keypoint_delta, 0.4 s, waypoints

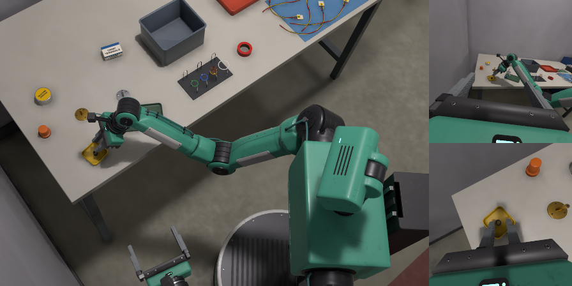R -276 1540 681, -54 82 -18, -33 -1 94, 25. L -63 1289 301, -44 14 89, 90 1 44, 110. Camera 1596, 7 91 41, 100 -8 0

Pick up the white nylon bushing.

R588495647533500463499500471 L500500501501500501501499501
